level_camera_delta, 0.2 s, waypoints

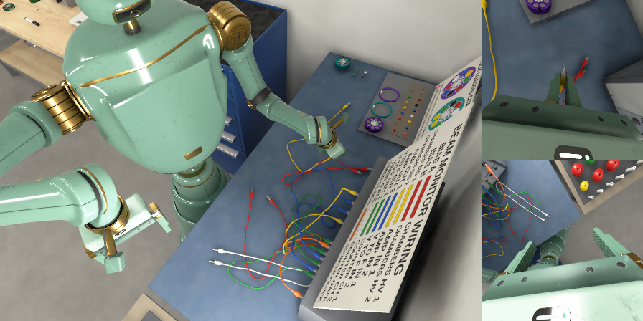R -273 587 216, 0 100 0, -83 0 -55, 110. L 243 908 630, 51 84 19, 34 1 -94, 11. Base. Camera 993, -9 82 56, 99 11 0

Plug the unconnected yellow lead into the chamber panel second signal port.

R500500500 L485466463500516500489 B500500500
